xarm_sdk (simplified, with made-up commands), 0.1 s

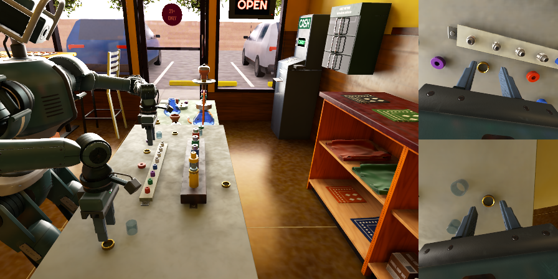R 362 -357 58, 0 0 -100, 0 -100 0, 45. L 377 165 63, 0 0 -100, 0 -100 0, 45. Base. Camera 591 -853 506, 3 92 -40, 100 -3 2
right.set_servo_cartesian([362.3, -356.7, 58.3, 180.0, 0.0, 0.0])
right.set_gripper_position(346)
left.set_servo_cartesian([377.1, 165.0, 63.1, -179.9, -0.1, 0.3])
left.set_gripper_position(346)
base.move(0.0, 0.0, 0.0)

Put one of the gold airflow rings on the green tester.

right.set_servo_cartesian([362.3, -356.7, 58.2, 180.0, 0.0, 0.0])
left.set_servo_cartesian([353.7, 170.7, 53.8, -179.9, 0.2, 0.3])
